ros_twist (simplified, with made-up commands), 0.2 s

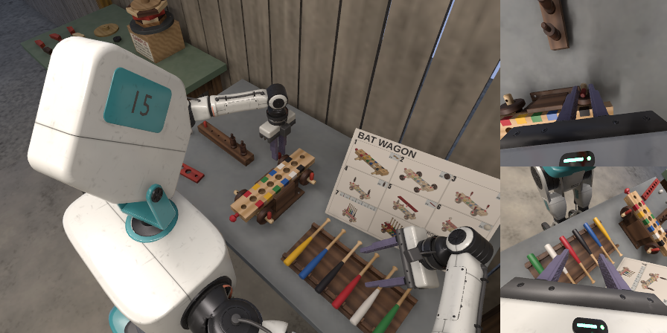R 414 -319 151, -23 53 -82, 70 68 24, 73. L 592 154 93, 0 0 -100, 100 -1 0, 26. Base. Camera 2 -402 987, 41 50 -76, 71 -70 -9

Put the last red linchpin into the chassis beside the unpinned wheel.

right_twist: {linear: {x: 0.000, y: 0.000, z: 0.000}, angular: {x: 0.00, y: 0.00, z: 0.00}}
right_gripper: {position: 0.073}
left_twist: {linear: {x: -0.002, y: 0.003, z: 0.044}, angular: {x: 0.00, y: 0.00, z: 0.00}}
left_gripper: {position: 0.026}
cmd_vel: {linear: {x: 0.000, y: 0.000}, angular: {z: 0.00}}
